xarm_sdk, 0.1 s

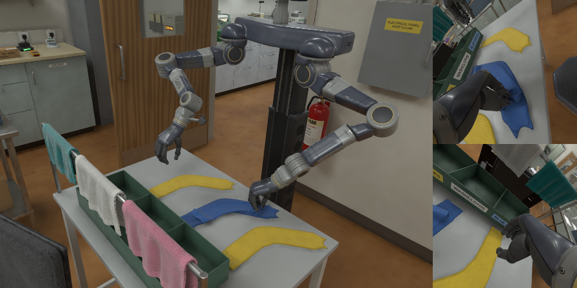R 518 -81 153, 0 0 -100, 100 2 0, 33, tips 15 23 124, 21 70 125, 4 71 125, -13 71 122, -28 73 109. L 337 234 28, 0 0 -100, -53 85 0, 0, tips 12 -38 126, 21 -50 125, 4 -52 126, -13 -47 122, -28 -49 109. Base. Camera 1133 830 794, -61 -65 -46, -74 67 4
right.set_servo_cartesian([518.4, -80.9, 153.1, 180.0, 0.0, 91.0])
right.set_gripper_position(288)
right.move_thumb(14.9, 23.2, 124.4)
right.move_index(20.8, 70.5, 125.0)
right.move_middle(3.7, 71.1, 124.8)
right.move_ring(-12.7, 70.9, 121.9)
right.move_little(-27.5, 73.0, 109.3)
left.set_servo_cartesian([336.9, 234.2, 27.9, 179.8, 0.1, -148.3])
left.set_gripper_position(0)
left.move_thumb(11.9, -37.8, 125.5)
left.move_index(21.0, -49.6, 125.3)
left.move_middle(4.5, -52.5, 125.8)
left.move_ring(-12.5, -46.8, 122.0)
left.move_little(-27.9, -49.4, 109.5)
base.move(0.0, 0.0, 0.0)

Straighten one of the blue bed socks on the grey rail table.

right.set_servo_cartesian([518.1, -81.0, 153.4, 179.9, -0.1, 91.0])
right.set_gripper_position(289)
right.move_thumb(15.1, 22.8, 124.4)
right.move_index(20.8, 70.6, 125.0)
right.move_middle(3.6, 71.0, 124.8)
right.move_ring(-12.6, 71.3, 121.8)
right.move_little(-27.5, 73.1, 109.3)
left.set_servo_cartesian([347.8, 225.8, 45.3, 179.8, 0.0, -144.7])
left.move_thumb(17.6, -65.8, 114.3)
left.move_index(19.8, -35.5, 119.6)
left.move_middle(4.6, -44.7, 121.5)
left.move_ring(-12.5, -46.6, 121.9)
base.move(-0.1, -0.2, 0.0)
